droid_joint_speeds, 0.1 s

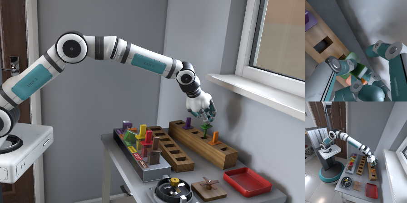R joints -15 38 68 20 41 57, 807 257 152, 48 35 -81, 60 -80 0, 9, tips 0 -11 147, 37 -12 147, 8 10 147, -8 11 148, 20 7 93. Torso joints 509. Base. Camera 627 -880 559, -5 95 -30, 99 7 8

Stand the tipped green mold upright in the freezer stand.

[0.00, -0.33, 0.01, -0.10, 0.31, 0.14, 1.00, 0.000, 0.000, 0.000, 0.000, 0.000, 0.000, 0.000, 0.000, 0.000, 0.000, 0.000, 0.000, 0.000, 0.000, 0.000, 0.000, 0.000, 0.000, 0.00]
